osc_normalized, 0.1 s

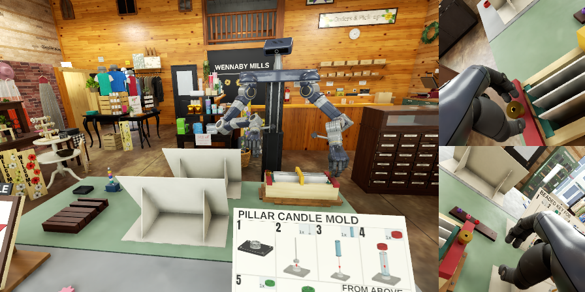R 530 -150 1058, 35 -3 -94, 93 -8 35, 35, tips 14 22 124, 24 72 125, 6 72 125, -10 40 66, -21 39 60. L 585 229 992, -1 -3 -100, -100 -2 1, 33, tips 15 -22 125, 24 -70 125, 6 -71 125, -10 -41 64, -22 -39 58. Base. Camera 1590 -178 1446, -94 -15 -30, -15 99 -3

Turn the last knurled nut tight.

[0.000, 0.000, 0.000, 0.000, 0.000, 0.000, 0.27, 0.000, 0.000, 0.000, 0.000, 0.000, 0.000, 0.000, 0.000, 0.000, 0.000, 0.000, 0.000, 0.000, 0.000, 0.000, 0.033, 0.035, 0.000, 0.000, 0.000, 0.000, 0.30, 0.000, 0.000, 0.000, 0.000, 0.000, 0.000, 0.000, 0.000, 0.000, 0.000, 0.000, 0.000, 0.000, 0.000, 0.000, 0.000, 0.000, 0.000]
